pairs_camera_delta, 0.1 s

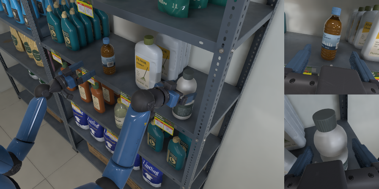R 153 -18 843, 68 -17 71, 69 48 -54, 94. L -266 -126 1058, 72 -52 46, 69 48 -54, 94. Camera 1944, 0 -75 -66

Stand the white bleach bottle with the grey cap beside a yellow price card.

R: position x=-32 y=+19 z=-23 rotation rx=+0.0 ry=+0.0 rz=+0.0 | L: position x=-1 y=+0 z=-1
